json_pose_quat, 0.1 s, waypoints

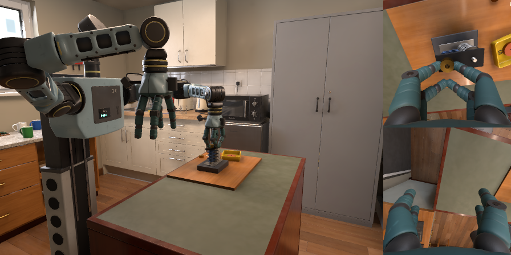R 482 -339 1144, 0 0 -100, 0 100 0, 112, tips 19 -66 131, 19 66 131, -19 66 131, -19 -66 131. L 537 137 986, 0 0 -100, 40 92 0, 16, tips 19 17 130, 19 -16 130, -19 -5 126, -19 5 126. Base. Camera 730 -905 1253, -27 95 -18, 96 27 -1
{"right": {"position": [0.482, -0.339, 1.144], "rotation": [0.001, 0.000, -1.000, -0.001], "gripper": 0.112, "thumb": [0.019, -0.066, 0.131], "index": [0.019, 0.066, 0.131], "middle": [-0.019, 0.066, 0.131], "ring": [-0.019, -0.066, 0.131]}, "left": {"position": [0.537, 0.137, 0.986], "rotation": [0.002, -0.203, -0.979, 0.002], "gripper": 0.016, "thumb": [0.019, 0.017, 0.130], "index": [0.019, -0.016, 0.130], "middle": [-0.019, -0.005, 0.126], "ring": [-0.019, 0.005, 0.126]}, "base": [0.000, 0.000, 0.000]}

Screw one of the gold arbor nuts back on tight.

{"right": {"position": [0.481, -0.338, 1.145], "rotation": [0.000, 0.000, -1.000, 0.000]}, "left": {"position": [0.523, 0.127, 0.988], "rotation": [0.002, -0.646, -0.764, 0.001], "gripper": 0.002, "thumb": [0.019, -0.007, 0.118], "index": [0.019, 0.020, 0.110], "middle": [-0.019, 0.017, 0.112], "ring": [-0.019, -0.018, 0.111]}}
